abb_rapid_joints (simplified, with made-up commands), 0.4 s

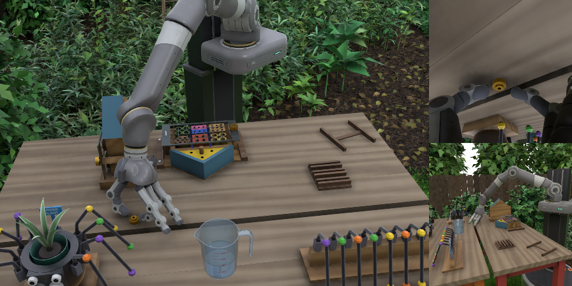R joints 59 59 -12 75 18 33 -116, 368 -692 17, 18 -29 -94, 92 38 6, 37, tips 0 -32 158, 30 125 157, 0 29 160, -30 124 157. Torso joints 764. Base. Camera 1219 -1091 863, -64 53 -56, 65 76 -4
MoveAbsJ [59.4,59.2,-12.5,74.9,18.4,33.4,-116.0], v10, fine, tool0;
g_MoveTo 37.5;
Set_thumb [0.0,-32.1,158.0];
Set_index [30.3,125.0,156.5];
Set_middle [0.0,28.7,159.7];
Set_ring [-30.3,124.2,157.4];
Set_torso [764.2];
Set_base [0.0,0.0,0.0];

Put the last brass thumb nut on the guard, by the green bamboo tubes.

MoveAbsJ [59.0,59.6,-12.7,75.0,18.9,32.2,-115.0], v10, fine, tool0;
g_MoveTo 37.7;
Set_thumb [0.0,-31.7,157.3];
Set_index [30.3,124.5,156.2];
Set_middle [0.0,29.0,159.8];
Set_ring [-30.3,124.7,157.4];
